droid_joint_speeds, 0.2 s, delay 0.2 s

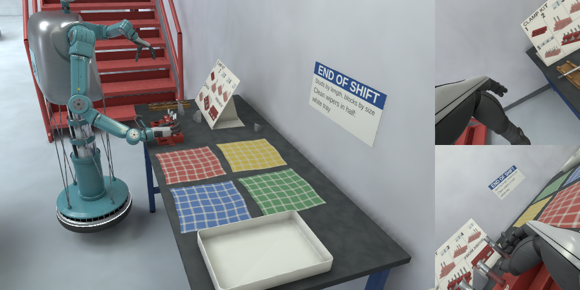R joints -18 19 29 72 -20 38 133, 364 -509 75, 88 47 0, 47 -88 0, 21, tips 15 29 124, 21 65 125, 4 65 125. L joints 70 31 -69 118 38 -97 73, 473 98 249, 0 0 -100, -100 0 0, 96, tips 15 12 123, 21 -106 124, 4 -106 125. Torso joints 396. Base. Camera -324 -1927 834, 49 72 -49, 84 -55 2

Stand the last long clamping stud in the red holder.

[-0.16, 0.03, 0.05, 0.16, 0.04, -0.03, 0.08, 0.78, 0.000, 0.000, 0.000, 0.000, 0.000, 0.000, 0.000, 0.000, 0.000, 0.00, 0.00, 0.00, 0.00, 0.00, 0.00, 0.00, 0.00, 0.000, 0.000, 0.000, 0.000, 0.000, 0.000, 0.000, 0.000, 0.000, 0.000, 0.000, 0.000, 0.00]
